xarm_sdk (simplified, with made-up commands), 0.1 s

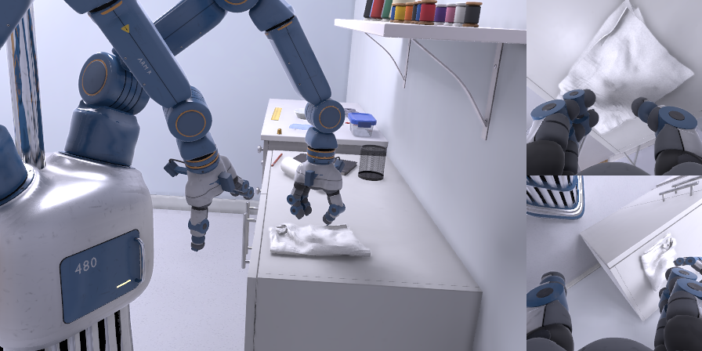R 348 127 985, 0 43 -90, -1 90 43, 115, tips 0 -72 116, 15 71 117, -15 71 117. L 411 392 926, -1 0 -100, 100 -8 -1, 41, tips 0 32 116, 15 -31 117, -15 -31 117. Camera 891 -589 1336, -51 81 -29, 84 55 5
right.set_servo_cartesian([348.2, 126.6, 985.0, 154.8, 0.0, -179.5])
right.set_gripper_position(850)
right.move_thumb(0.0, -71.7, 115.7)
right.move_index(14.9, 70.6, 117.0)
right.move_middle(-15.2, 70.9, 117.3)
left.set_servo_cartesian([411.2, 391.6, 925.6, -179.4, 0.0, 85.2])
left.set_gripper_position(303)
left.move_thumb(0.0, 32.4, 115.6)
left.move_index(15.1, -31.0, 117.2)
left.move_middle(-15.1, -31.1, 117.0)

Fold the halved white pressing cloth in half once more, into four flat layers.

right.set_servo_cartesian([348.3, 126.5, 984.9, 154.8, 0.0, -179.5])
right.move_thumb(0.0, -71.8, 115.1)
right.move_index(14.8, 70.7, 116.9)
right.move_middle(-15.2, 70.8, 116.8)
left.set_servo_cartesian([415.9, 415.9, 928.3, -179.8, 0.3, 75.7])
left.set_gripper_position(302)
left.move_thumb(0.0, 32.5, 115.6)
left.move_index(15.1, -31.2, 117.2)
left.move_middle(-15.0, -30.4, 116.9)
